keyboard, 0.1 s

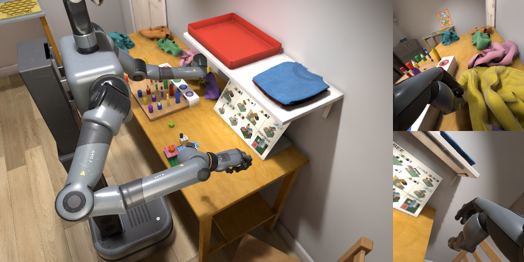R 155 828 614, 45 88 14, 85 -47 23, 44, tips 17 16 124, 26 77 125, 6 77 125, -13 40 67. L -33 1008 1429, 14 95 27, 88 1 -48, 6, tips 17 -37 123, 25 -59 124, 6 -60 124, -13 -41 59. Base. Camera 1045, 0 72 69, 100 -1 0

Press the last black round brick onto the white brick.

L> r1 s2 e1 x6
